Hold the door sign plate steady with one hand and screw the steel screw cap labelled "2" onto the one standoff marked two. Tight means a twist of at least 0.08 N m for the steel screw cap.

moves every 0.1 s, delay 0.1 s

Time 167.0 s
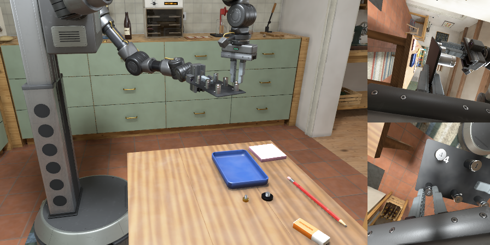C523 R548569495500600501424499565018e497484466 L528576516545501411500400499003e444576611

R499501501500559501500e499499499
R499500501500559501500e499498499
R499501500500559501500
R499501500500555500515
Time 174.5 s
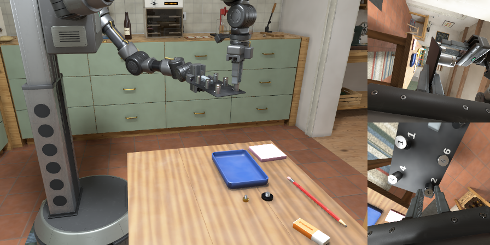C523 R548569495500600501549499587028e497487465 L528576515545501411500400499003e444576611

hold
R499500501
hold
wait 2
R499500500500479500500e498490501
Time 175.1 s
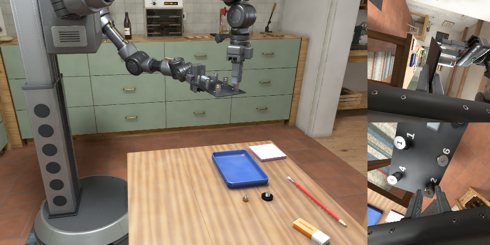C523 R548569495500600501549499587028e497487465 L528576516545501411500400499003e444576611

R499500500500457499500
R499500500500446499500
R499500501500445499500
R499501501500445500500e498488504
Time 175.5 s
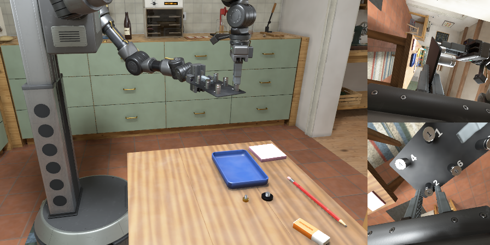C523 R548569495500600501494499600028e497484466 L528576516545501411500400499003e444576611

R500500501500446499500
R499500500500446499500
R499500500500445499500e499494501
R499501500500446500500e500500500
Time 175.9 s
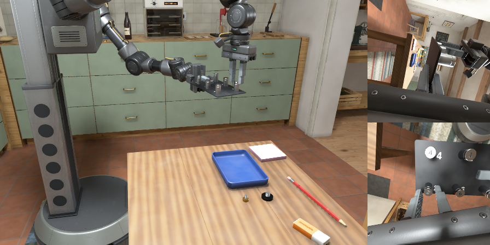C523 R548569495500600501426499567028e496480467 L528576516545501411500400499003e444576611

R500501500500445499500
R500501500500446499500e499499499
R499500500500446499500
R499500501500446499500e500500500
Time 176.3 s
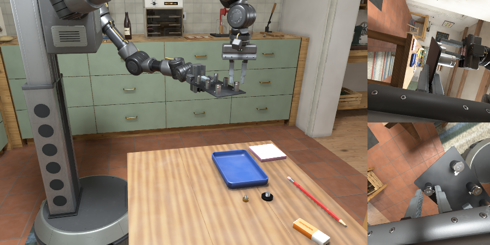C523 R549569495500600501400500496028e496480467 L528576516545501411500400499003e444576611

R499500501500445499500e500500499
R499501500500446499500
R499501499500446499500e500498500
R499500500500444499500
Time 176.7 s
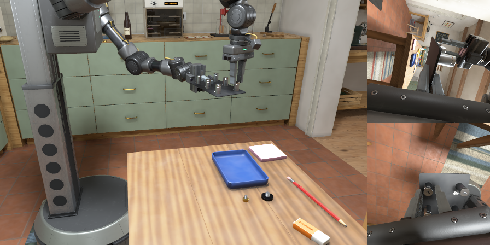C523 R548569495500600501431501428028e496480467 L528576516545501411500400499003e444576611

R499500501500444499500e500501500
R500500501500445499500
R500501500500445499500e500500500
R500500500500445499500e500498500
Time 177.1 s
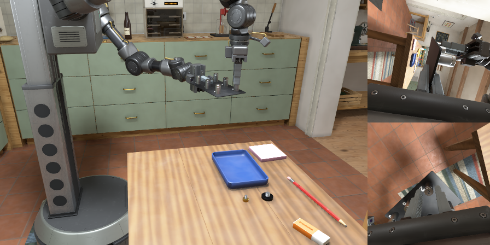C523 R548569495500600501501501400028e496480467 L528576516545501411500400499003e444576611

R499500500500445499500e500500499
R499500500500446499500
R499500500500445499500e500499500
R499500501500445499500e500501499
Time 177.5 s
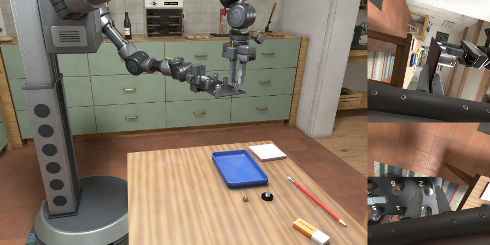C523 R548569495500600501571501430028e496480467 L528576516545501411500400499003e444576611

R499501501500446499500
R499501500500446500500e500499501
R499500500500449500472
R499500500500466500500
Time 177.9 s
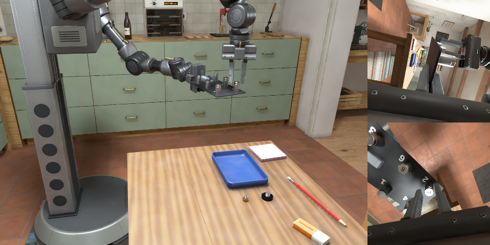C523 R548569495500600501600500499028e496480467 L528576516545501411500400499003e444576611

R499500501500485499500
hold
hold
hold
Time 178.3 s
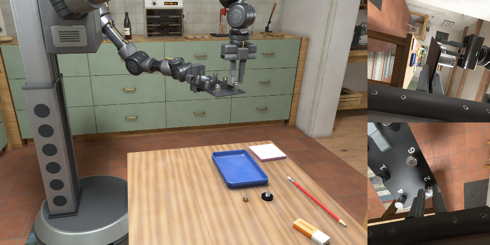C523 R548569495500600501598500521018e496479467 L528576516545501410500400499003e444576612

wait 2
R499500500500522501500
R499500500500543501500
R500501500500555501500
R499501500500555500500
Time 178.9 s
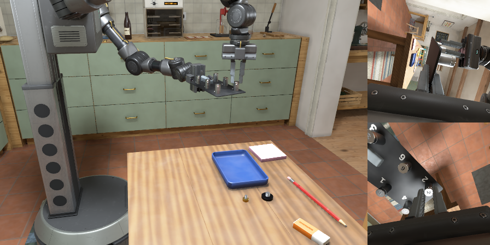C523 R548569495500600501599500483018e496481467 L528576516545501410500400499003e444576611

R499501501500555500500
R499500501500555501500e500502499
R499500501500555501500e500497502
R499500501500555501500e500496502
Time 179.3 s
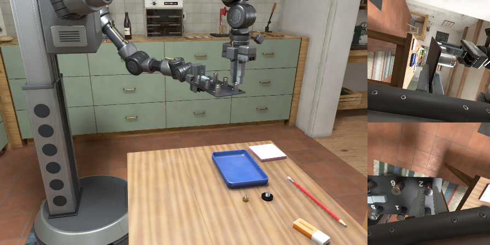C523 R548569495500600501558501419018e497485465 L528576516545501410500400499003e444576611

R499501501500555501500e499497500
R499500500500555501500
R499500500500554501500e500498501
R499501500500555501500
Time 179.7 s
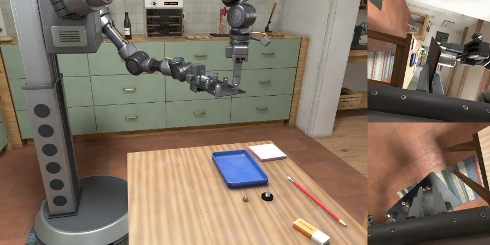C523 R548569495500600501485501401018e497484466 L528576516545501411500400499003e444576611

R499500501500555500500e500496501
R499500501500556501500
R499500501500555501500e500496502
R499501500500555501500
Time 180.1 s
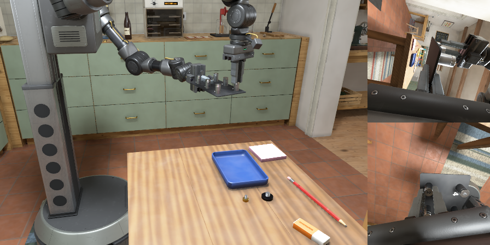C523 R548569495500600501420501440018e497484465 L528576516545501411500400499003e444576611

R499500500500555501500e499496500
R499501500500555501500
R499500501500555501500e500496502
R499500501500555501500
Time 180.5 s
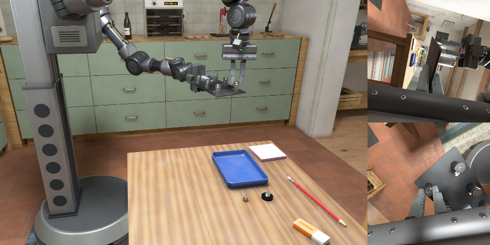C523 R549569495500600501401500514018e497485465 L528576516545501411500400499003e444576611

R499500501500554501500e499496500
R498501500500555501500e500497501
R499500500500555501500e499496500
R499500500500556501500e500498501
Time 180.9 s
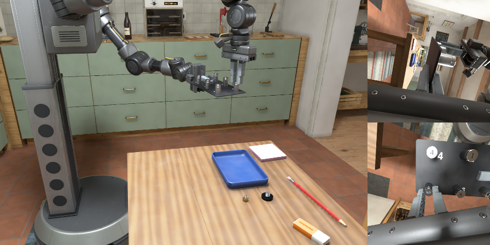C523 R548569495500600501438499579018e497484465 L528576516545501411500400499003e444576611

R499500501500556501500e500498501
R499500501500555501500e500500500
R499500501500556501500
R499501500500551501500
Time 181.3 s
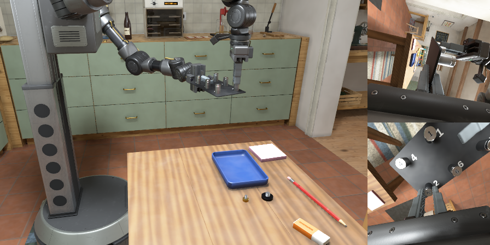C523 R548569495500600501512499599018e497484466 L528576516545501410500400499003e444576611

R500501500500534500500
hold
hold
R499500501500501500500
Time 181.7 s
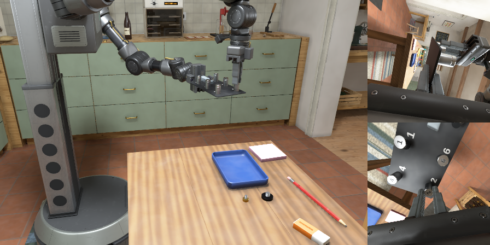C523 R548570495500600501549499587018e497487465 L528576516545501411500400499003e444576611

hold
hold
R499500500500500500522
hold
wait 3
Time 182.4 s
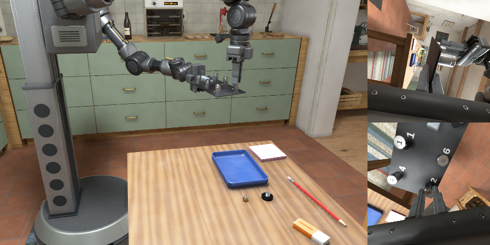C523 R548569495500600501549499587018e497487465 L528576516545501410500400499003e444576611

hold
hold
hold
hold
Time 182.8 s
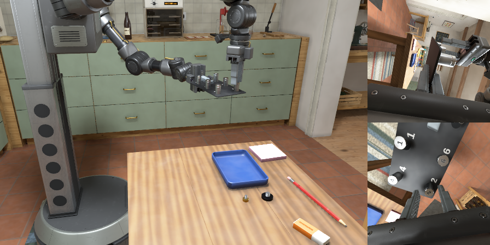C523 R548569495500600501549499587040e497487465 L528576516545501411500400499003e444576611

hold
R500501501500488499500e499493501
R500501501501466499500
R499500500500448500500
R499500500500441500500
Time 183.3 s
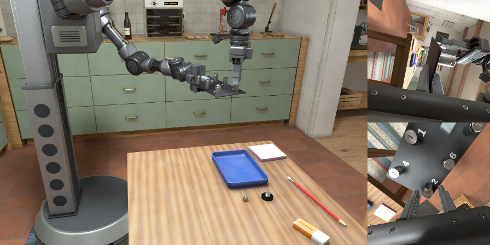C523 R548570495500600502521498598040e497485465 L528576516545501411500400499003e444576611

R499500501500441499500e498486504
R499501500501441499500
R499500500500442499500
R499500500500441499500e499495501
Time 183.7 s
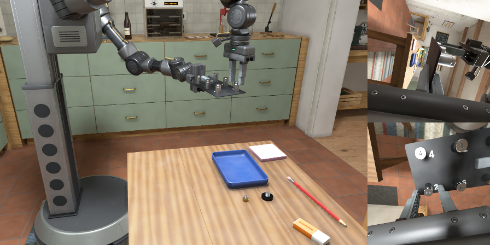C523 R548570495499600502441498581040e496481467 L528576516545501411500400499003e444576611

R499500500500441499500e500499500
R499501500500441500500
R499495501499453500500e500498502
R498485503499473499500e498491501
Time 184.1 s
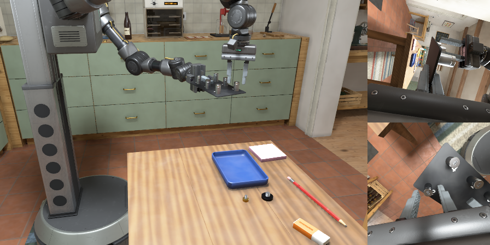C523 R548569495499600501401499512040e496480467 L528576516545501411500400499003e444576611

R495483508496488499500
R492488514493490498500
R490495519490488497500
R490499520489486497500
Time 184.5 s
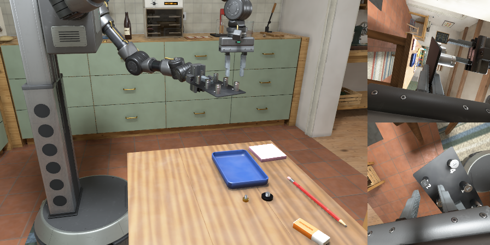C523 R546564499501600494400501490040e496476470 L528576515545501411500400499003e444576611

R490500521488485497500
R490499521489486497500
R490500521489486497500
R490503519489486498500
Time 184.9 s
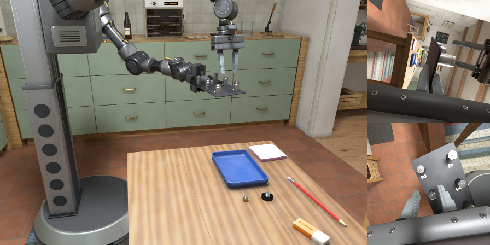C523 R542563507509598480405502470040e497473480 L528576516545501411500400499003e444576611

R493512514491488498500
R498522504495493499500
R502526496498497499500
R503524493
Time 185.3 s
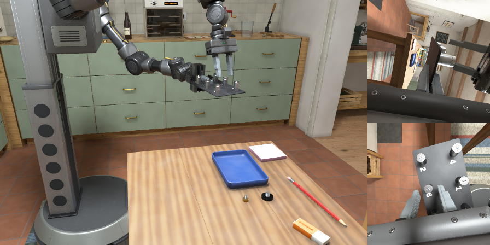C523 R541569511514595471410500457040e499474488 L528576516545501411500400499003e444576611

R502516495500500500500
R500507498
hold
hold
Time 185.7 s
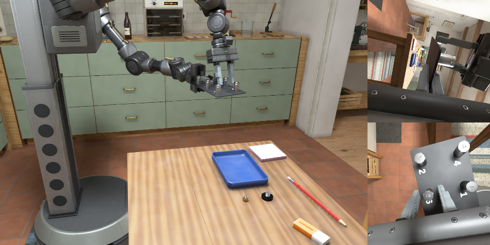C523 R542574509514595471410500456040e500479488 L528576516545501411500400499003e444576611

R499500500500500500460
hold
hold
hold
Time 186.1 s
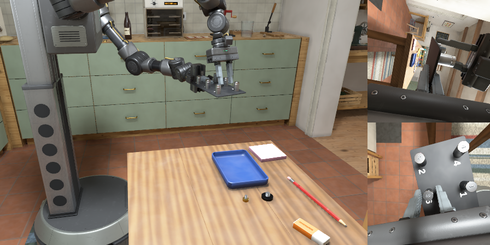C523 R541574509514595471410500456024e500479488 L528576516545501411500400499003e444576611

hold
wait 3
L499499500499500499527
hold
hold
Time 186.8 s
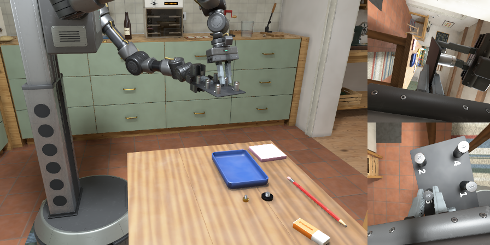C523 R541574509514595471410500456019e500479488 L528576516545501411500400499003e444576611

hold
hold
hold
L497501506
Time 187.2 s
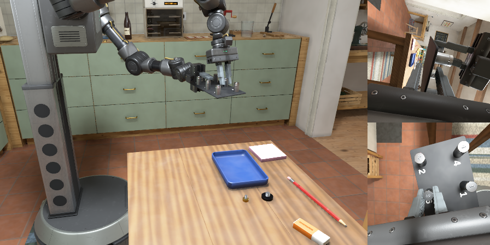C523 R541575509515595471410501456019e500479488 L528576515545500411500400500030e444576611

L492501516
R502499495 L487501528
R507499484 L481501537
R512499470e497497484 L479501541
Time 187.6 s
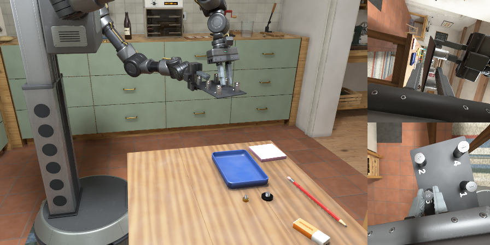C523 R542575508515595471410501456019e500479487 L525576523545500411500400499030e441579616

R515499457e495496477 L479502541
R509500450e493496469 L481501535
R497502446e490501457 L485501530
R486503446e486504449 L490500519
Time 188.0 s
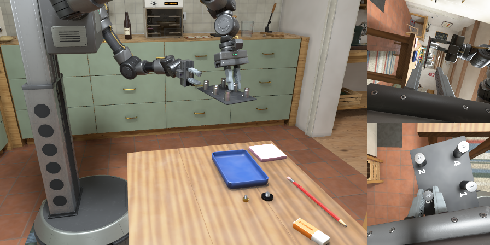C523 R547575490515595471410501456019e499479478 L517576539545500411500400499030e432586630

R480504447 L495501508
R479504448
R479505448e477508451 L500501501
R480504449
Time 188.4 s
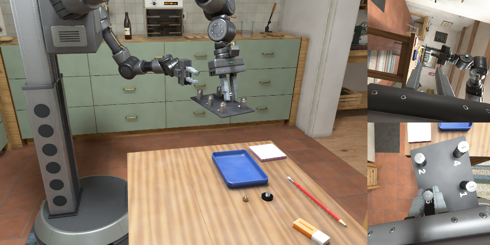C523 R540577468515595471410501456019e492481457 L515576542545500411500400500030e429587634

R479505448
R479504448499500500500
R479504448e469513460
R479504448
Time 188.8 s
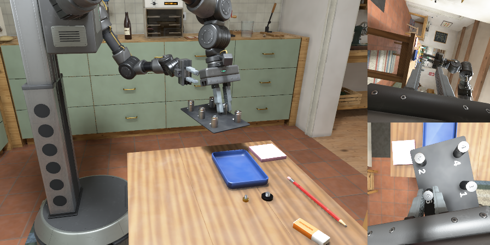C523 R532580447516594471410501456019e481485438 L515576542545500411500400500030e429586634

R479504448
R480505449
R480504449e466516472
R479504449
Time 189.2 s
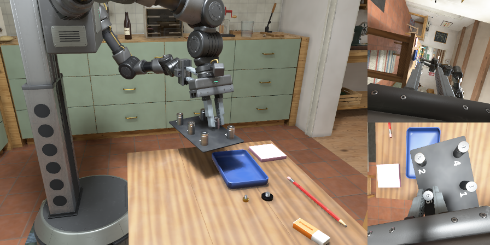C523 R524582425516594471410501456019e466491422 L515576542545500411499400500030e429586634

R479504448
R480504448
R480504449498501501500
R481506451
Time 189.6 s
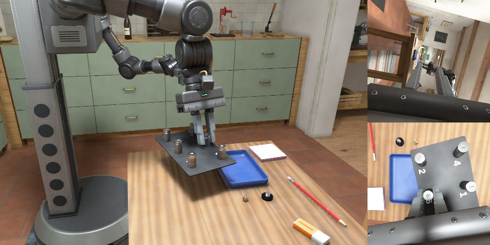C523 R516584404515594471410501456019e452498412 L515576542545500411499400500030e429586634

R483508455
R486514465
R491523479499500500500e494511498 Le501500500
R496527492
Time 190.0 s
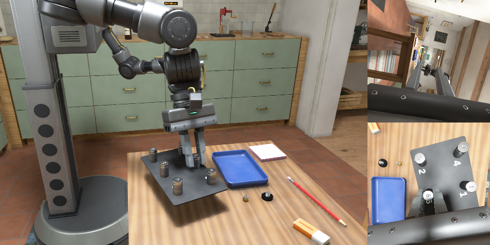C523 R510589387515594470410500456019e443502408 L515576542545500411499400500030e429586634

R499525499
R502519503
R500515503
R498509501
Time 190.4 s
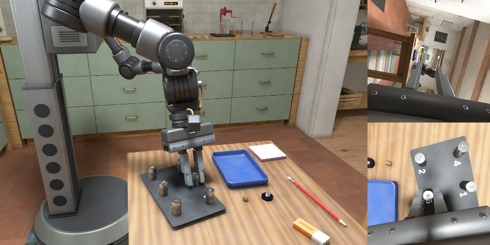C523 R510600386515594470410500456019e445505409 L515576542545500411500400500030e429587634

hold
hold
hold
R499502500500500500521
hold
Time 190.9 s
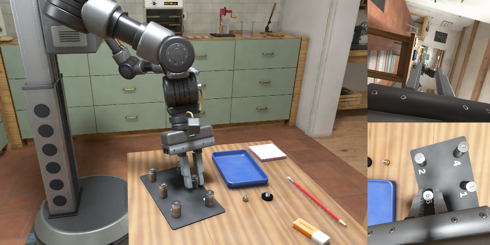C523 R509601386515594469410500456019e446506410 L515576542545500411499400500030e429587634

hold
hold
R500499501
R499489505
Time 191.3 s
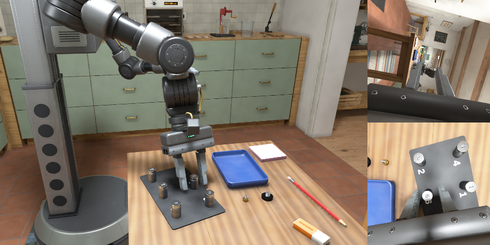C523 R509601385515594469410500456040e446506409 L515576542545500411499400500030e429587634

R496477509
R488468516
R481465522
R475467527
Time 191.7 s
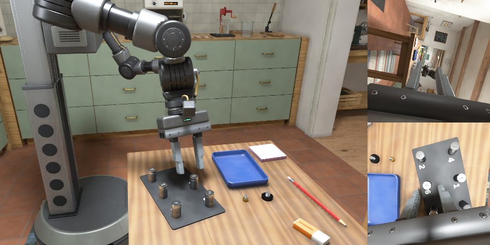C523 R506591390515594469410500456040e440505407 L515576542545500411499400500030e429587634

R473472528
R479482521
R487491513e493497498 Le500500500
R492496508e498494498
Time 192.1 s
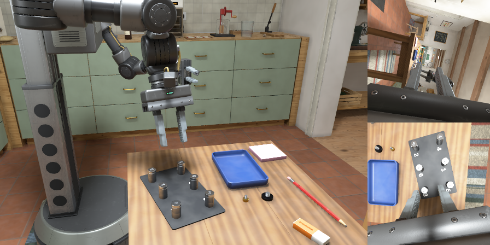C523 R497580400516594469410501456040e430506405 L515576543545500411499400500030e429587634

R493497507e498491500 Le500500500
R495495506e498492500
R495497504e499494500
Re500496500
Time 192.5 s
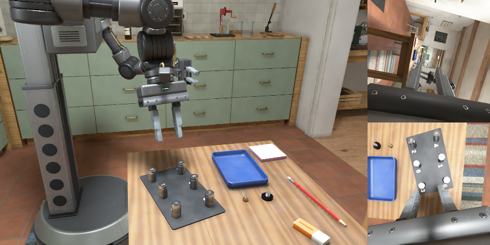C523 R494579402515594469410500456040e429503404 L515576542545500411499400500030e429587634

R500501501
hold
hold
hold
